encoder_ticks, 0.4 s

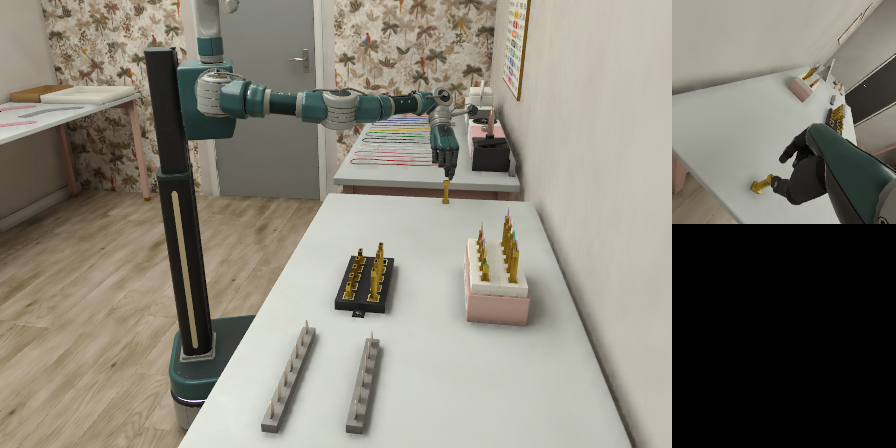R joints 83 18 -80 37 41 -105 110, 704 -293 94, 0 -8 -100, -12 -99 8, 10, tips 15 29 125, 15 65 126, 6 43 74, -10 40 66, -21 39 60. Torso joints 667. Base. Camera 136 -1736 579, 15 91 -39, 99 -17 -2
2992,2251,1136,2464,2512,850,3304,10,15,29,125,15,65,126,6,43,74,-10,40,66,-21,39,60,667,0,0,2048

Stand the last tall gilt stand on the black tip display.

2989,2250,1142,2478,2516,836,3311,11,15,28,125,15,65,126,6,44,74,-10,40,66,-21,39,60,667,0,0,2048
